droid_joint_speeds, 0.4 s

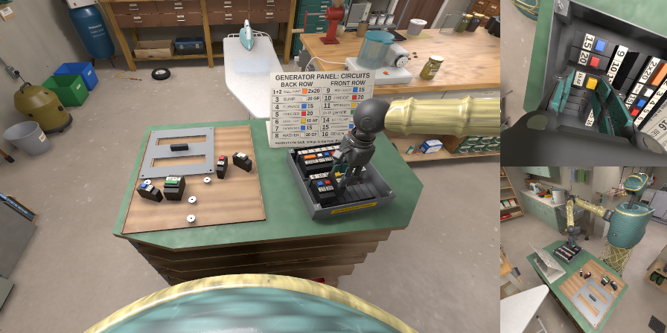R joints 124 61 45 124 -85 -69 -45, 595 -312 993, 0 1 -100, 98 19 0, 41. Torso joints 715. Base. Head -1 48. Camera 130 -3 1561, 67 -1 -74, -2 -100 0

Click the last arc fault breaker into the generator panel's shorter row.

[-0.09, -0.04, -0.06, -0.02, -0.09, 0.12, 0.03, 0.72, 0.000, 0.000, 0.000, 0.000, 0.00, 0.00]
